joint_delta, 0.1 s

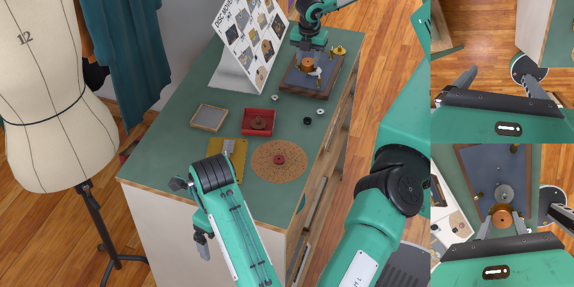R joints 112 53 -114 112 -80 79 -46, 534 -269 100, -1 0 -100, -98 -20 1, 45. L joints -51 84 79 125 104 -115 33, 348 488 224, 0 0 -100, 0 -100 0, 110. Torso joints 608. Base. Camera -75 965 1209, 44 -52 -73, -82 -57 -9

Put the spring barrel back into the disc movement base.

R494500499502494495503490 B500500500
